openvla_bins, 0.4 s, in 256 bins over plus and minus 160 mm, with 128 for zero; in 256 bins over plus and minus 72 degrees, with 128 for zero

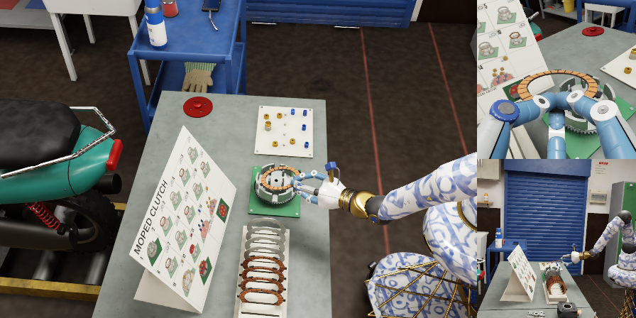R 163 67 1300, -74 -24 63, 64 1 77, 0, tips 0 -7 146, 6 2 146, -9 6 147. Base. Camera 1212, -1 -65 -76

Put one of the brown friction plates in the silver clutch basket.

127 114 179 148 121 124 0 128 128 128 128 128 128 128 128 128 128 128 128
